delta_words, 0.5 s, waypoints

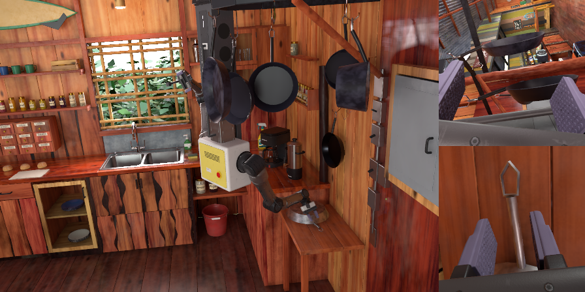R 567 1256 2245, 38 80 -46, -93 33 -18, 39. L -220 256 2105, 6 3 -100, 37 93 5, 94. Base. Camera 1352, -2 30 95, 100 7 0

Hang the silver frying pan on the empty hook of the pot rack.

R right 25 down 65 near 9 tipaway 3 ccw 1 L right 0 B500500500
